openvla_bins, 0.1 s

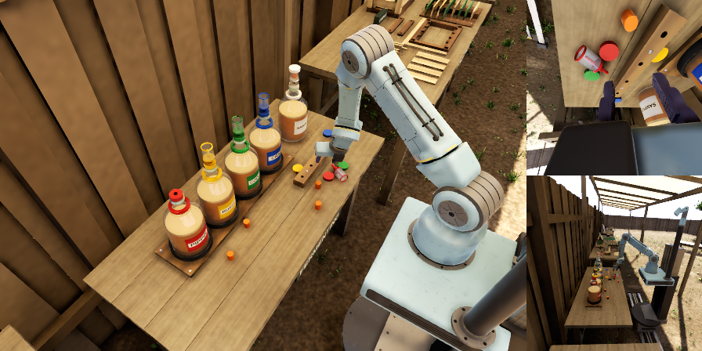R 252 -56 1298, -6 47 88, -100 -4 -5, 49. Base. Camera 1050, -3 -67 -74

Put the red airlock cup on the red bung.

140 131 135 138 114 117 173 128 128 128
